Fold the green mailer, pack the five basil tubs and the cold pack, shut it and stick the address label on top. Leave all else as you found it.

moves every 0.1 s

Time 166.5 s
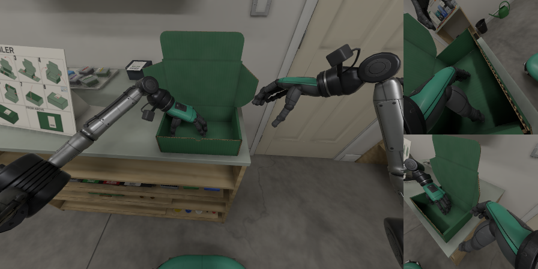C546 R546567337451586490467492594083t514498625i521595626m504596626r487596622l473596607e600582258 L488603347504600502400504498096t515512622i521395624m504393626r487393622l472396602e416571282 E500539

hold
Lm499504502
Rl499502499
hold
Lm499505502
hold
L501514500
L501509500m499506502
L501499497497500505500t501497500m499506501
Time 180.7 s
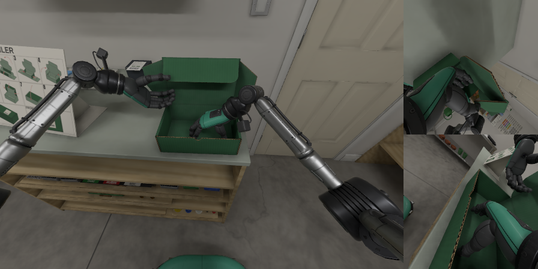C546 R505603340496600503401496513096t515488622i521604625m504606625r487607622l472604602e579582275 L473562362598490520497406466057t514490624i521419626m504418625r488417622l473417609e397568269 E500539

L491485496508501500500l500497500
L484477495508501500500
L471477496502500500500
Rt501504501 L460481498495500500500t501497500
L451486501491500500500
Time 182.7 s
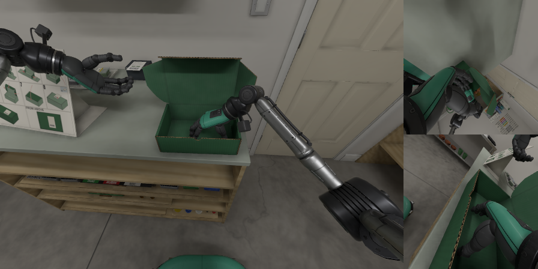C546 R505603340496600503401496513096t515489622i521604625m504607625r487607622l472604602e579582275 L443547359597492521497403475057t515489624i521417626m504417625r488416621l473415609e387558264 E500539

L499506503506502503500
Rt500504501 L500509503512504505500r500501500l500501500
Rm498501501 L500513503518506508500e496503492
L499515502522507510500t500499500i500501500m500501500
L499516502523507510500
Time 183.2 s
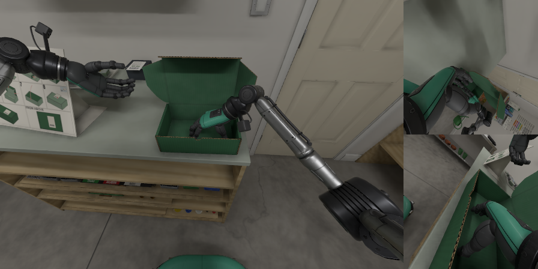C546 R505603340497600503401496513096t515489622i521604625m504607625r487607622l472604602e579582275 L443551359599499512505413451057t515489624i521417626m504417625r488417621l473416609e386560261 E500539

L500515502523507509500r500501500
L500516502522507509500
L500515502523507510500t500499500l500501500
L500516502523507510500
L500515502523507510500i500501500m500501500
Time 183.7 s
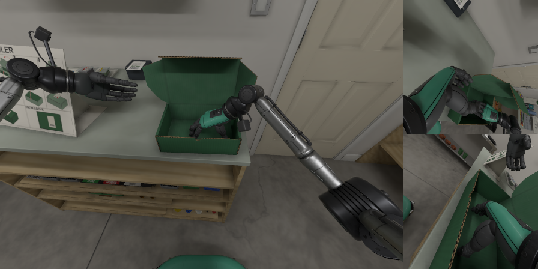C546 R505603340497600503401496513096t515489622i521604625m504607625r487607622l472604602e579582275 L443559358599514501509443418055t515488624i521418626m504418625r488418622l473416609e386565256 E500539

L500516501523507510500
L500515501523507510500t500497500i500501500r500501500
L500516501522507509500t500499500
L501515501522508509500m500501500
L501515501523507510500
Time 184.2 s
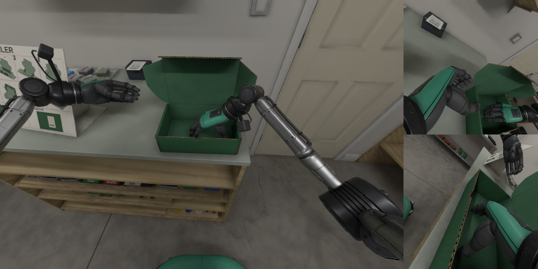C546 R505603340497600503401496513096t515489622i521604625m504607625r487607622l472604602e579582275 L444567357595531498504483402052t515486624i521419626m504419625r488419622l473417609e388571253 E500539

L501515506520506509500
L502515517515505506500
L504514530509504504500
Rt501504501m499501502 L507513541504502502500
L510511547
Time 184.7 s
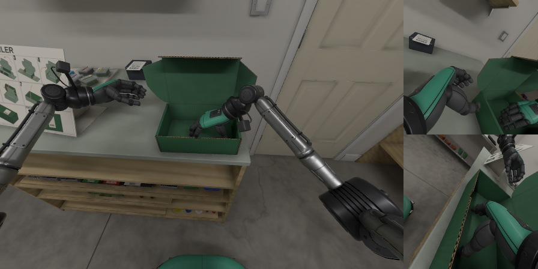C546 R505603340497600503401496513096t515489622i521604625m504607625r487607622l472604602e579582275 L445573367591541500496508400052t515487624i521419626m504420625r488419622l473417609e397576262 E500539

L515509547
L519507540
L523504529
L521502514
L514499496500497500500
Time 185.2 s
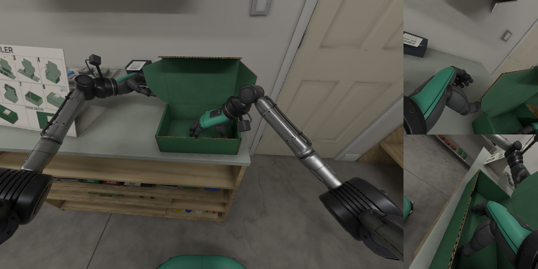C546 R505603340496600503401496513096t515489622i521604625m504607625r487607622l472604602e579582275 L455575383591541500496508400052t515487624i521419626m504420625r488419622l473417609e410572277 E500539

L506496483500494500500
L501490476500493500500e473507469
L502485476499492500500e472501471
L507482477499492500500t504503501e475498475
L513485480499492499500t504504501e480497480
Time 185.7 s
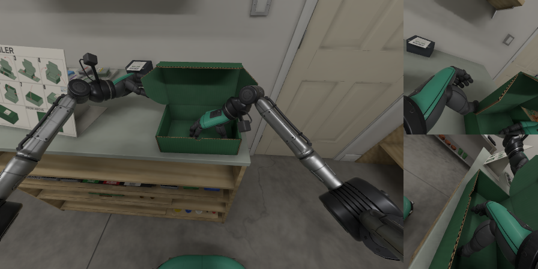C546 R505603340496600503401496513096t515489622i521604625m504606625r487607622l472604602e579582275 L458570372590542511509508401048t513482624i521419626m504420625r488419622l473417609e398575263 E500539

L519487485500492499500t504506501
L519491490500493499500t505508501
L513495496t505508501
Rt500504501 L498497503499501500500t505507500
L480497511499506500500
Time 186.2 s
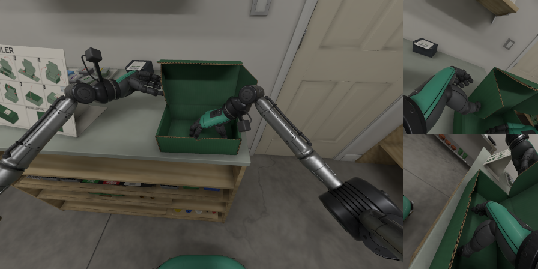C546 R505603340496600503401496513096t515489622i521604625m504606625r487607622l472604602e579582275 L464565367589541518517508402054t516488625i521419626m504420625r488419622l473417609e394574259 E500539

Rt500504501 L465496514500508502500
L458497512500509506500t501501500
L461499504501511512500t499504500i500496500m500495500r500495500l500498500
Rm499501501 L470500494502514517500t497502500
L484502482502516519500t497502500i500494500m500494500r500494500l500494500
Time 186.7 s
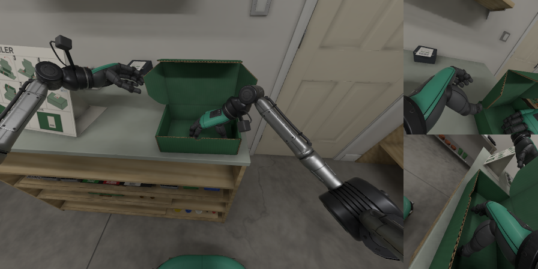C546 R505603340496600503401496513096t515489622i521604625m504606625r487607622l472604602e579582275 L446563368584555503497511401061t517493625i521416626m504416625r488415622l473415609e393568264 E500539

L498504471503516520500t498504500i500493500m500493500r500494500l500493499
L507506463504516521500m500495500l500495499
L511506460503516521500t500509500i500492500m500491500r500492500l500493497
L511506464503515518500t500507500i500494500
L509505472502512514500r500495500
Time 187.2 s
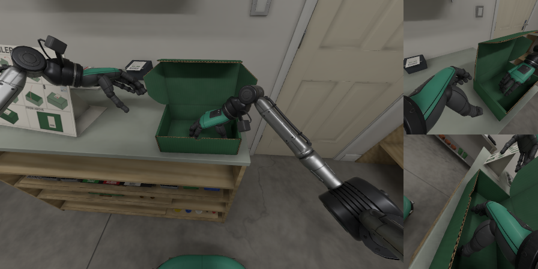C546 R505603340497600503401496513096t515489622i521604625m504607625r487607622l472604602e579582275 L448566348557581488465511407080t515501625i521406626m504406625r488405622l473405607e386562258 E500539

L505504483501508510500
L502502494500504505500
Ll500501501
hold
Ll499500500
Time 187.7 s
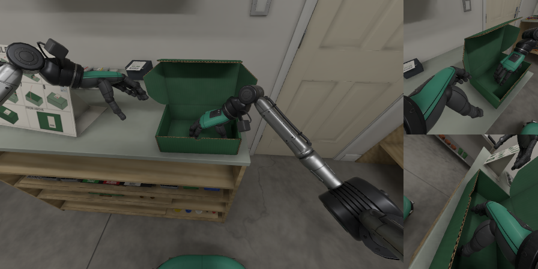C546 R505603340497600503401496513096t515489622i521604625m504607625r487607622l472604602e579582275 L449567342548586485458508410083t515503625i521405626m504404625r488404622l473404606e385561257 E500539

hold
Ll500499500
L500501502
hold
hold
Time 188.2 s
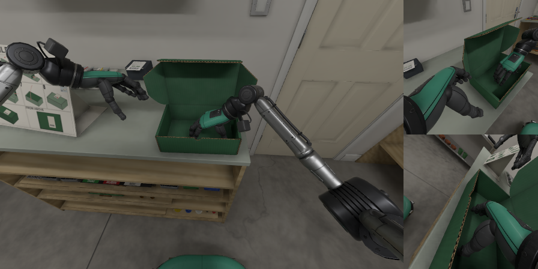C546 R505603340496600503401496513096t515489622i521604625m504607625r487607622l472604602e579582275 L449567342548586485458508410083t515503625i521405626m504404625r488404622l473404607e385561257 E500539

hold
hold
Rm498501502
hold
hold
hold
Rm499501502
hold
hold
hold
hold
hold
hold
hold
hold
Rm499501501
hold
hold
hold
Rt501504501
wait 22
Rt501504501
hold
hold
hold
hold
hold
hold
Rt502504501
Rm498500502
hold
hold
hold
hold
hold
hold
hold
hold
hold
hold
hold
hold
hold
hold
Rm499501502
hold
hold
hold
hold
hold
hold
Rm498501501
hold
hold
Rt503503500
hold
Rt503504501
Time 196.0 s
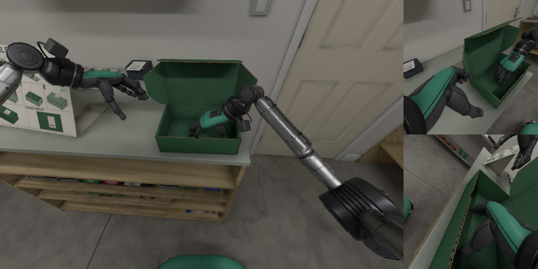C546 R505603340496600503401496513096t516489622i521604625m504607625r487607622l472604602e579582275 L449567342548586485458508410083t515503625i521405626m504404625r488404622l473404607e385561257 E500539

hold
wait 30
R500512499
R500505499
R499492499497501495500m499500502
R499477497497501494500t501500500
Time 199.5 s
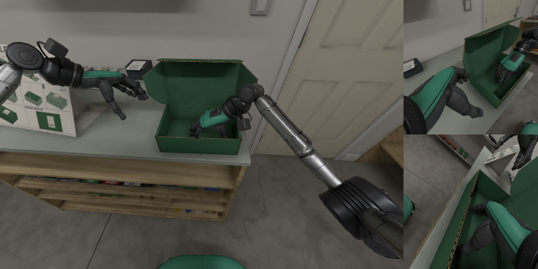C546 R506602338499600501401499513096t518492623i521604625m503607626r487607622l472604602e579581275 L449567342548586485458508410083t515503625i521405626m504404625r488404622l473404607e385561256 E500539

R500460493497501495500t498497500m501499500
R503452488t497496500m501499499
R508453486499504498500t497497500
R514459487499508499500m501500499
R524471489500516499500
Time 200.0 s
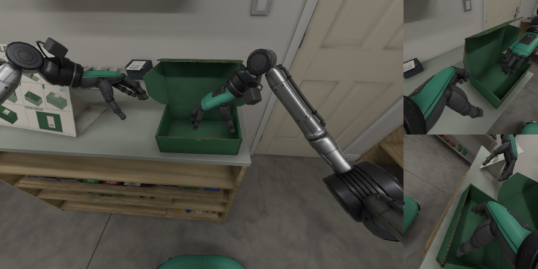C546 R509580333504600498402504519096t515488623i521604625m504606626r487607622l472604602e581574280 L449567342548586485458508410083t515503625i521405626m504404625r488404622l473404607e385561256 E500539

R532482490500524499500
R537488490501528499500
R538489490501529499500i500501500r500499500l500499500 L501500499
R537490491501529499500t500501500m500499500 L501500499500499501500
R534491494501528499500t500502501i500497501m500497500r500497500l500499501 L502500498500498503500
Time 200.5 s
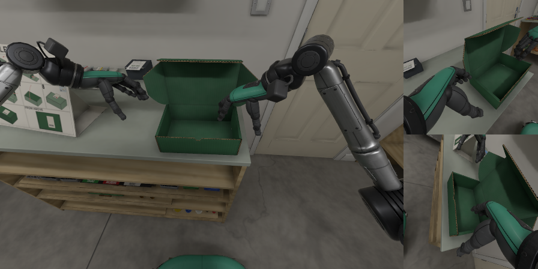C546 R527572328503600498423504563096t515488623i521605625m504606625r487606622l472603603e595574270 L449567342548586485458508410083t515503625i521405626m504404625r488404622l473404607e385560256 E500539

R527492499501528499500t500506502i500496501m500496500r500497500l500498501 L504500495501493509500
R520494504500529499500t500513503i500492502m500495500r500494500l500496503 L508500492502488515500
R515494508501529499500t500504501i500497500r500496500l500498501 L511500489502485519500
R513495509501529499500t500505501i500498500m500499500r500495500l500497502e501493505 L512500488501483520500
R512495510501529499500t500516501i500493501m500496500r500496500l500497502e505486507 L512500489502482520500
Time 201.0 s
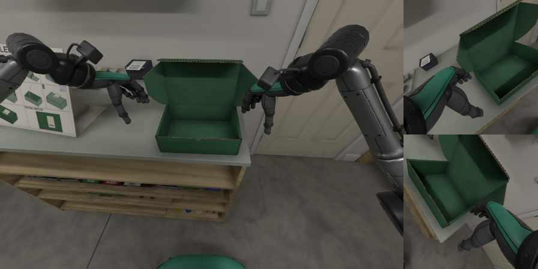C546 R538569330503600498465503594087t515497625i521598626m504601625r487599622l472600604e599572268 L453568338526596494477501403083t515503625i521405626m504404625r488404622l473404607e384556258 E500539

R511496510501528499500t500501499i500498500m500495500l500501500e510477508 L513500489502483520500
R509497508501523499500t500507501i500495501m500496500l500498501e510477507 L511500491502486517500
R507497506501516499500t500490498i500503499l500499500e507482505 L508500493501490513500
R503498503501508499500t500503500i500499500m500498500l500498501e504490503 L504501496500495507500
R501499501500503500500t500515500i500494501m500495500
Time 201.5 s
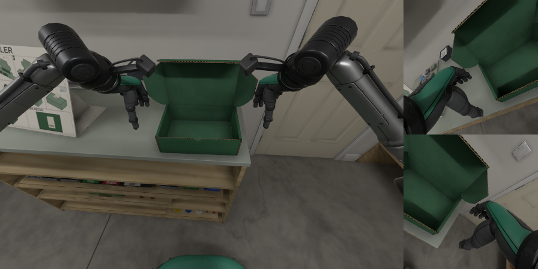C546 R542567334504600498501502600079t515501625i521595626m504596625r487597622l472596607e603563271 L456569334501600501499501400083t515503625i521405626m504404625r488404622l473404607e390556267 E500539

Rt500498500i500502500m500499500
Rt500491499i500503499m500502500
Rt500487498
hold
L500499499
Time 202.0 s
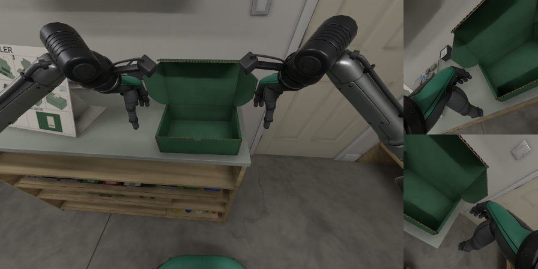C546 R542567334503600498501502600082t515498625i521596626m504596625r487596622l472597606e603563272 L456569334500600500499500400083t515503625i521405626m504404625r488404622l473404607e390556267 E500539

L501498498
L501498497
hold
hold
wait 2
R500499499 L500499500
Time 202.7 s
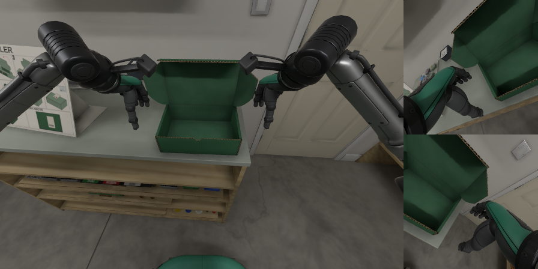C546 R542567334503600497501502600083t515498624i521596626m504596625r487596622l472597606e603563271 L456568333500600500499500400083t515503625i521405626m504404625r488404622l473404607e390556267 E500539

Re499504504 Le500503504
R500499500e498507508 L500499500e500507506
Re497511511 Le501511508
R500497501e497510512 L500497501e502512510
Re496512514 Le503514512
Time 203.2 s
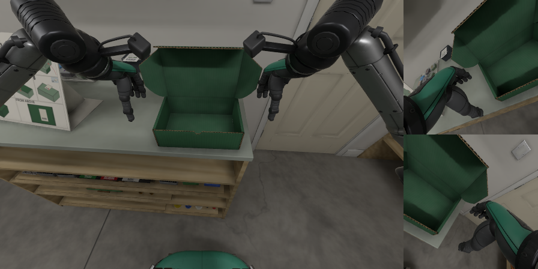C548 R542560331504600497501502600083t515498624i521596626m504596625r487596622l472597606e602559272 L456561330500600500499500400083t515503625i521405626m504404625r488404622l473404607e390552267 E500539

Re495513516 Le503515514
Re495514517 Le504516515
Re500508516 Le505516516
Re506499514 Le505516517
R500499500e508496512 Le505516518
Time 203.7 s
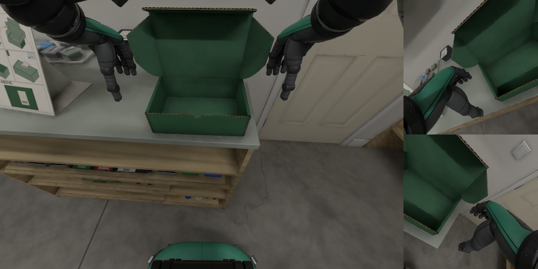C551 R542546324504600498501502600083t515498624i521596626m504596625r487596622l472597606e602550274 L456547324500600500499500400083t515503625i521405626m504404625r488404622l473404607e392546269 E500539

Re508496511 Le506515518
Re506497509 Le506514516
R500499500e505497507 L500500500e505512515
R500500500e504498506 Le504509512
Re503500504 Le502507509
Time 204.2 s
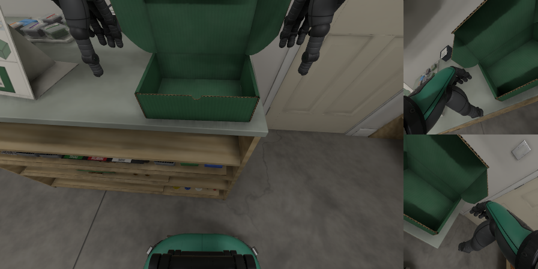C555 R542533319504600498501502600083t515498624i521596626m504596625r487596622l472597606e605536273 L456534318500600500499500400083t515503625i521405626m504404625r488404622l473404607e395541271 E500539

R500500500 L500500500
Re502500501 Le499500502
hold
hold
L501500500
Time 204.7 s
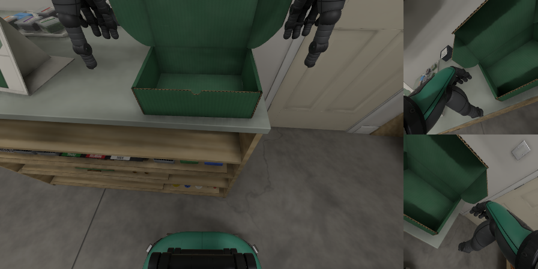C555 R542531318504600498501502600083t515498624i521596626m504596625r487596622l472597606e605534273 L456532317500600501500501400083t515503625i521405626m504404625r488404622l473404607e395539272 E500539

hold
hold
E507498
E528493
E559485
R500500500 E594477
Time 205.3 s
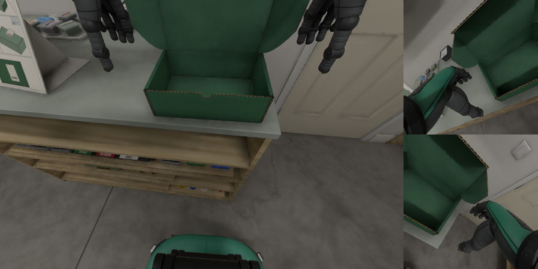C554 R550532314504600497509502600083t515498624i521596626m504596625r487596622l472597606e609534263 L464533320500600500491500400083t515503625i521405626m504404625r488404622l473404607e399540281 E506538

E623469
E642465
E649463
E643464
E625469
